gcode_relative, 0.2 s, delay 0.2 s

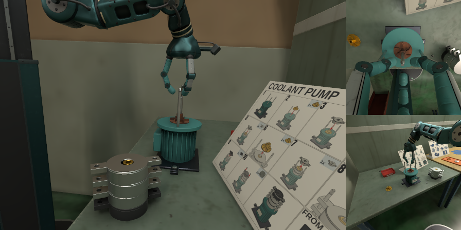R 415 373 226, 0 0 -100, 13 -99 0, 33, tips 0 -25 152, 21 12 153, -21 12 152. Base. Camera 811 -70 287, -67 70 -23, 71 70 5

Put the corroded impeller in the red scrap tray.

G91 G1 X0.2 Y0.2 Z-22.5 A0.0 B0.0 C0.0 S33.1
